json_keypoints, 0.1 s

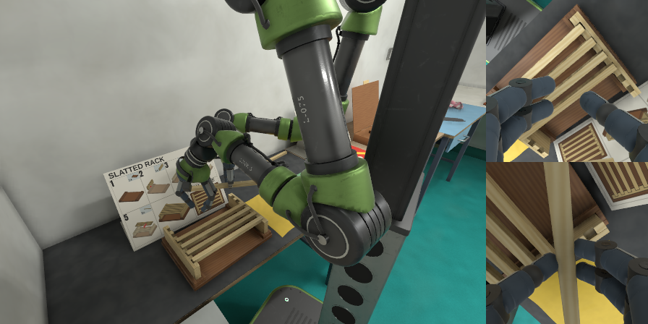R 383 -7 185, 1 -1 -100, 71 -71 2, 11, tips 0 -15 145, 12 13 146, -12 13 146. L 308 218 271, -1 0 -100, 87 50 -1, 22, tips 0 20 145, 12 -19 146, -12 -19 146. Base. Camera -137 575 734, 53 -68 -51, -80 -61 -2
{"right": {"points": [381.0, -5.9, 305.4, 371.8, 3.9, 185.1, 393.7, -17.9, 185.6], "thumb": [0.0, -15.0, 144.6], "index": [11.5, 13.0, 146.3], "middle": [-11.5, 12.9, 146.3]}, "left": {"points": [308.9, 218.1, 390.6, 326.0, 228.5, 270.5, 289.9, 207.9, 270.7], "thumb": [0.0, 20.0, 145.2], "index": [11.5, -18.6, 146.3], "middle": [-11.5, -18.8, 146.3]}, "base": [0.0, 0.0, 0.000]}

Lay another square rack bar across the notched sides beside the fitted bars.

{"right": {"points": [396.6, 67.6, 294.8, 390.3, 73.7, 174.7, 408.9, 66.3, 175.0], "thumb": [0.0, -3.5, 140.0], "index": [11.5, 3.7, 142.4], "middle": [-11.5, 3.6, 142.3]}, "left": {"points": [308.8, 218.2, 390.6, 325.9, 228.5, 270.4, 290.0, 208.1, 270.7], "thumb": [0.0, 19.8, 144.9], "index": [11.5, -18.1, 146.2], "middle": [-11.5, -18.3, 146.2]}}
